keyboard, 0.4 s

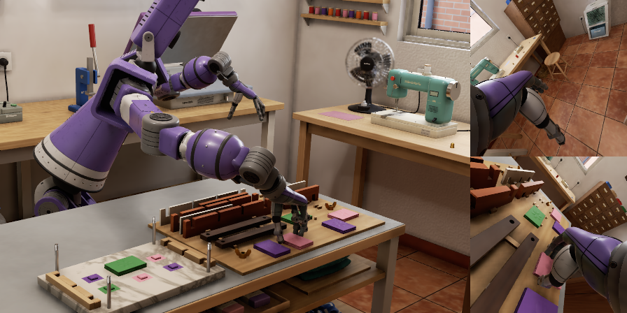R 166 629 1557, 14 98 -10, 73 -3 68, 47, tips 15 11 124, 23 73 126, 6 73 125, -10 41 58. L 63 533 2453, 0 100 0, -100 0 -5, 96, tips 15 12 123, 21 -106 124, 4 -106 125, -13 -107 122. Base. Camera 654, 1 27 96, 100 -4 0

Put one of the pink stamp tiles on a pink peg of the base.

R> a16 r39 s9 e5 x16 ring 0 1 -2
